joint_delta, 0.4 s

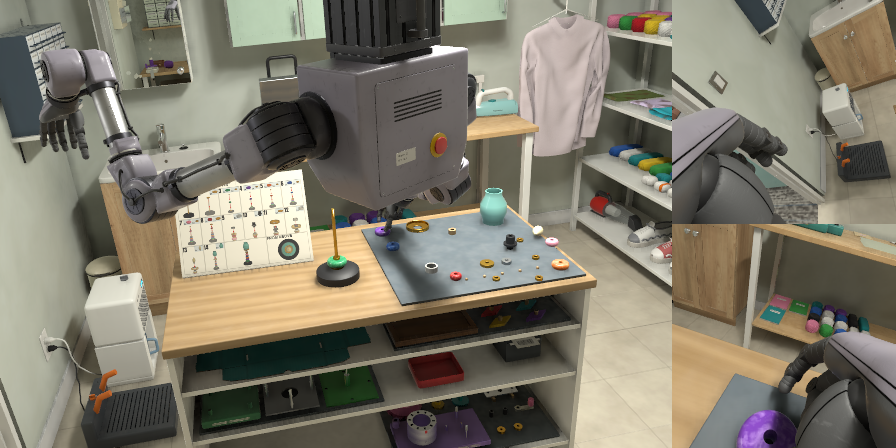R joints 17 25 57 33 -38 21, 559 -486 41, 17 33 -93, 85 -53 -3, 41, tips 15 8 119, 24 85 120, 5 43 74, -11 40 66, -27 38 59. L joints 57 26 95 27 -114 3, 593 424 535, 0 0 -100, -100 0 0, 96, tips 15 12 123, 26 -105 124, 5 -106 125, -16 -106 122, -40 -102 103. Torso joints 801. Base. Camera -851 791 901, 73 -55 -41, -63 -77 -8

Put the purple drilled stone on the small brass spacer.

R522483431516542457494t501504493i500495493m500500500r500500500l500500500 B500500500
